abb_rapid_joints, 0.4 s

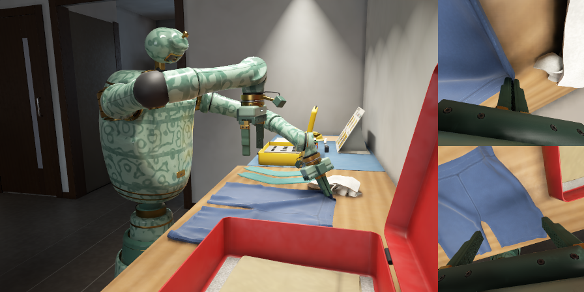R joints 108 36 -88 95 -123 119 18, 515 -172 257, 0 0 -100, 2 -100 0, 110. L joints 82 26 -92 65 77 -66 19, 675 192 31, 44 -1 -90, 67 67 32, 3. Torso joints 291. Base. Camera 845 -1078 432, -43 89 -17, 90 43 -3
T_ROB_R: MoveAbsJ [107.5,36.1,-87.8,94.8,-123.2,119.1,17.7], vmax, fine, tool0;
T_ROB_R: g_MoveTo 110.0;
T_ROB_L: MoveAbsJ [81.5,26.2,-91.7,65.4,77.4,-65.6,19.3], vmax, fine, tool0;
T_ROB_L: g_MoveTo 3.0;
Set_torso [291.1];
Set_base [0.0,0.0,0.0];

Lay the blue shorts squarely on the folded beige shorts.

T_ROB_L: MoveAbsJ [81.6,25.2,-91.8,64.7,77.1,-66.7,22.4], vmax, fine, tool0;
T_ROB_L: g_MoveTo 0.6;
Set_base [-7.8,27.7,-2.0];
